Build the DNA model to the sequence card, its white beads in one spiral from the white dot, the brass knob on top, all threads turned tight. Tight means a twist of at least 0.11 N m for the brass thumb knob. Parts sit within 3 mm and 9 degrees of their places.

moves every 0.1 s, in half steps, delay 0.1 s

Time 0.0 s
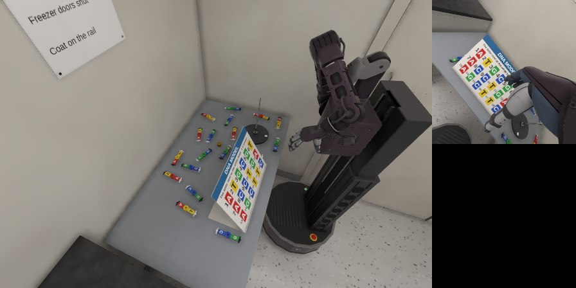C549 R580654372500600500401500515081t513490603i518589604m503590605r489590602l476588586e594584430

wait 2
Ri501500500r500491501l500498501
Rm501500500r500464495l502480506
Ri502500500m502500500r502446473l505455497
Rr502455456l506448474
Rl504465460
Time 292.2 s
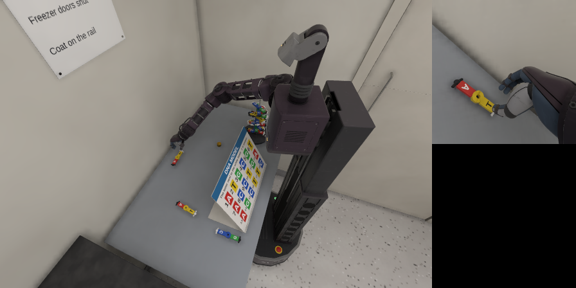C549 R433732443500600500407500537030t513518604i520560606m505561606r492534555l482533550e504651465

hold
hold
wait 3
R501496498
hold
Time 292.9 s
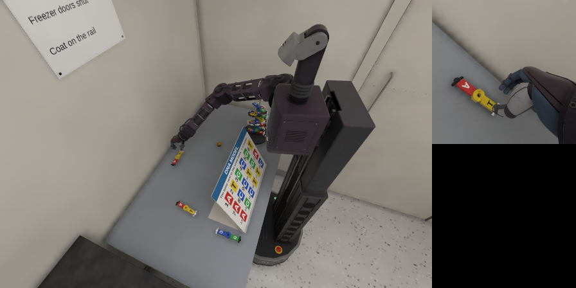C549 R433733443500600500407500537030t513518604i520560606m505561606r492534555l482533550e504653464

hold
hold
R502522500
R502544500
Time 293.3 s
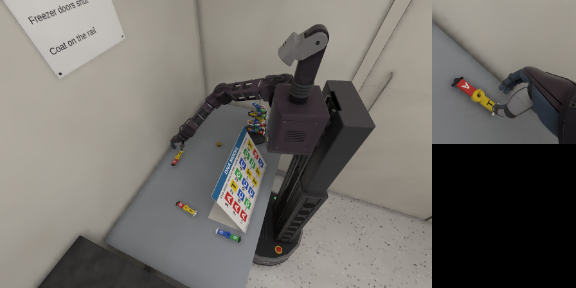C549 R433733443500600500407500537030t513518604i520560606m505561606r492534555l482533550e504653464

R504554499
R502546500
R501534498
R501522498
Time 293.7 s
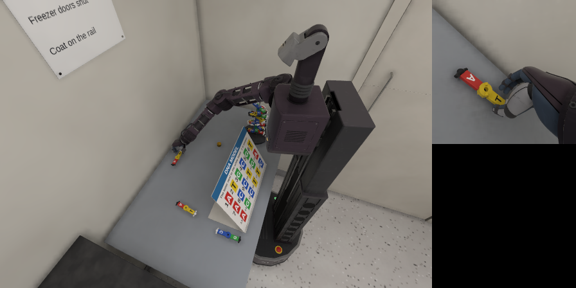C549 R433743444500600500407500537030t513518604i520560606m505561606r492534555l482533550e505659459

R501512498
hold
R501500498
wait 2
Rt500505500i500494500m500495500
hold
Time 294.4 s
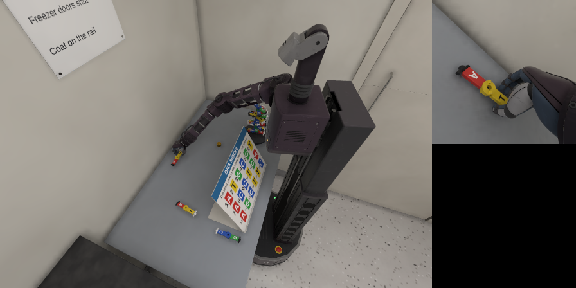C549 R433745443500600500407500537030t513518604i520560606m505560605r492534555l482533550e505661456

Rt500505500i500494500m500494500
Rt500505500i500493500m500494500
Rt500504500i500494500m500494500
Rt500504500i500493500m500494500
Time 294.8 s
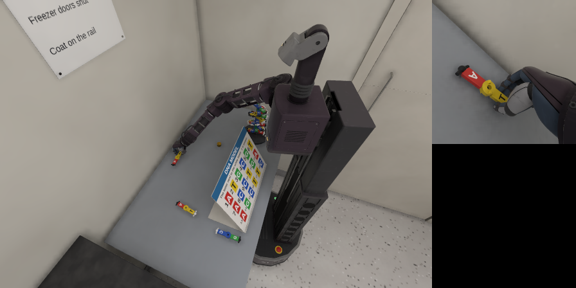C549 R433745444500600500407500537019t513523605i520555606m505554606r492534555l482533550e505661456

Rt500504499i499496499m500498499
Rt501512496i499494497m500496497r500500498l500500498
Rt502520493i498492496m499493496
Rt502521493i498490496m499491496r500500497
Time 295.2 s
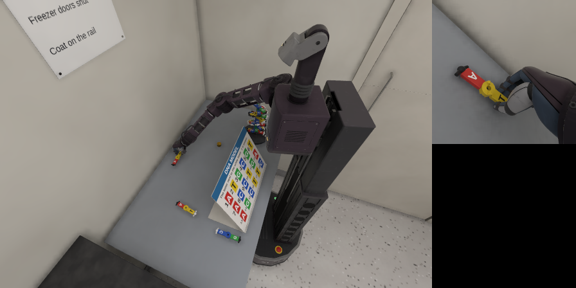C549 R433745443500600500407500537016t512524605i520551606m506552606r492534555l482533550e505661456

R501498498l500500498
Rr500500498
R502484500r500500498l501500498
R502462500r500500498l501500498
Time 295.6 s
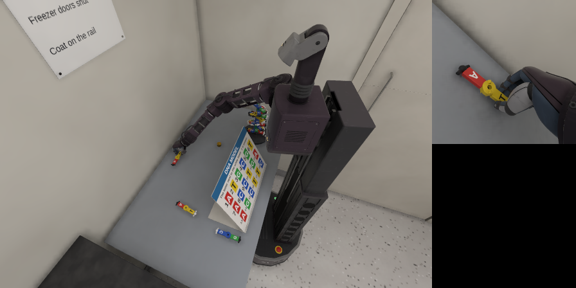C549 R433745443500600500407500537014t512525604i519552605m505552605r492534552l482533547e505661456

R504434501500494500500e499454548
R512412505500486500500r499500498l500500498e506438566
R521404509500476500500e515428577
R528414512500466500500e524434572
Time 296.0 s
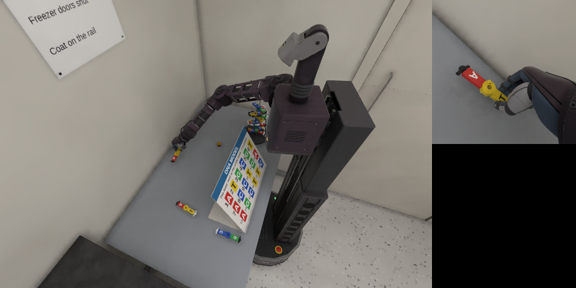C549 R434734444500600500406500533014t512525604i519552605m505552605r492533550l483533546e505653465

R530426513500462500500r500501498l500501498e528438565
R530436515500460500500
R532440515500460498500
R532442515500460498500
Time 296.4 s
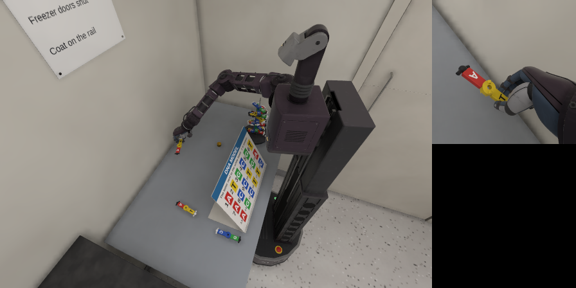C549 R439719447499600500400499509014t512525604i519552605m505552605r492534548l482534543e511641478

R530442515500460500500
R530442515500460500500r500501500l500501500
R530444515500460500500
R530444515500460498500
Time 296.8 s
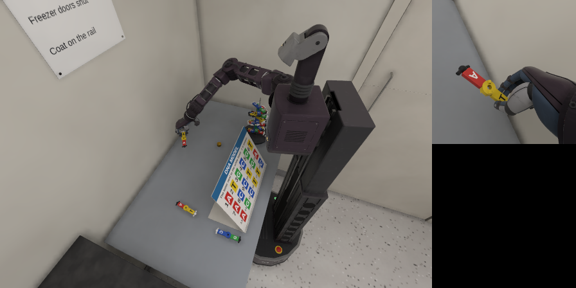C549 R445708450499600500402499482014t512525604i519552605m505552605r492534548l482534543e517631487

R530444515500460498500e538460528
R530444515500460500500r500501499e542478529
R532444515500460500500
R532444515500460500500
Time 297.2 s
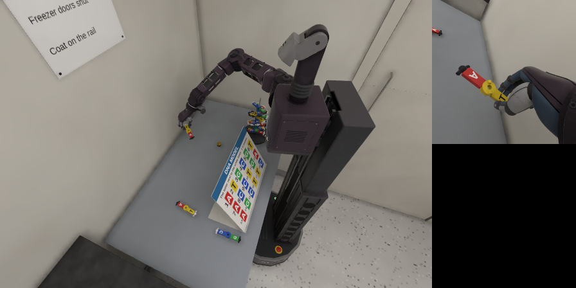C549 R451697454500600500410500456014t512525604i519552605m505552605r492535547l482535543e524622492

R530444513500460500500
R530444513500460498500
R530444513500460498500
R530442513500460500500
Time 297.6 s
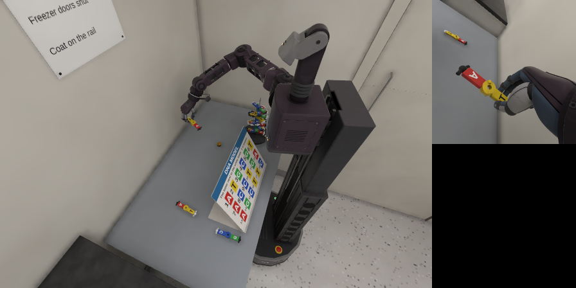C549 R458686457500600501425500434014t512525604i519552605m505552605r492536547l482535543e532620496

R530442513500460500500
R530442515500460500500
R530444515500460498500
R530444515500460498500
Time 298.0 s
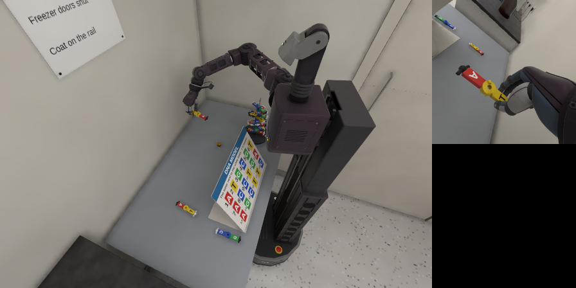C549 R464675460499600501446500416014t512525604i519552605m505552605r492536547l482535543e537619498

R530444515500460498500e506480501
R529444516500460500500e504476499
R526448514500464500500
R523456511500470498500
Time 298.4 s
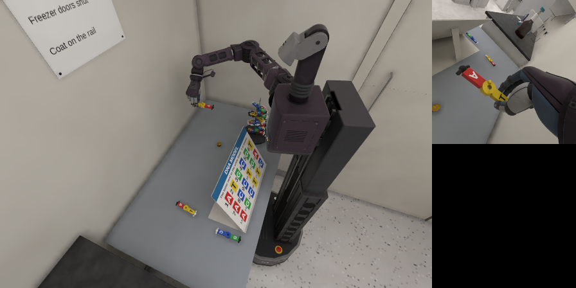C549 R470664463499600500471500404014t512525604i519552605m505552605r492536547l482535543e538616499

R516472506501480498500
hold
R501496498t501519493
hold
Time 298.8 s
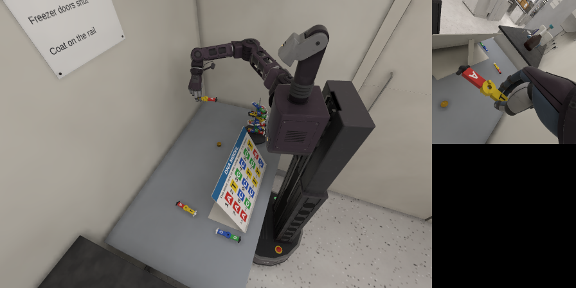C549 R473658465500600500485500401014t512525604i519552605m505552605r492536547l482535543e538614499

hold
hold
B493499495
B480497486
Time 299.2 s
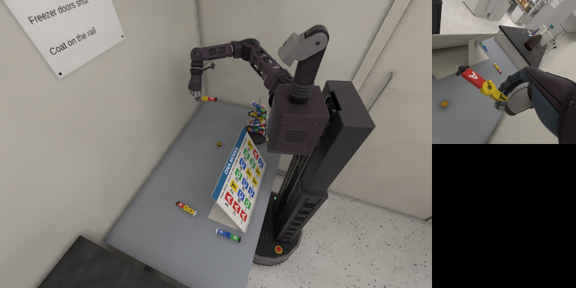C549 R473658465500600500485500401014t512526604i519552605m505552605r492536547l482535543e538614498

B466495476
B454494468
B444493462
B439492458
